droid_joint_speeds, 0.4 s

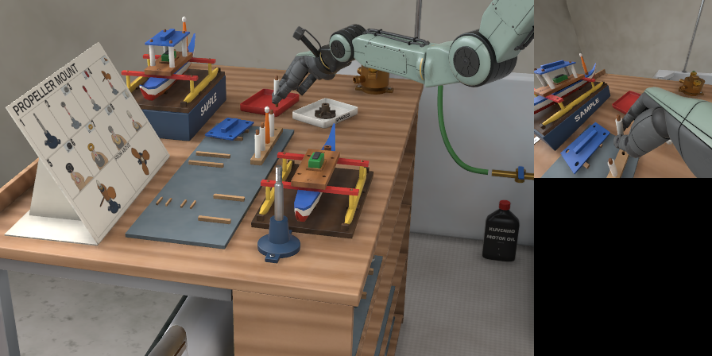R joints 24 26 63 -7 -36 63, 778 -279 108, 60 22 -77, 35 -94 0, 0, tips 19 42 148, 22 67 150, 8 54 76, -14 52 68. Torso joints 775. Base. Camera -32 1499 804, 39 -82 -42, -91 -42 -1

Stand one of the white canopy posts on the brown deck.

[-0.30, -0.38, 0.86, -0.60, -0.64, 0.76, 1.00, 0.000, 0.000, 0.000, 0.000, 0.000, 0.000, 0.000, 0.000, 0.000, 0.000, 0.000, 0.000, 0.000, 0.000, 0.000, 0.000]
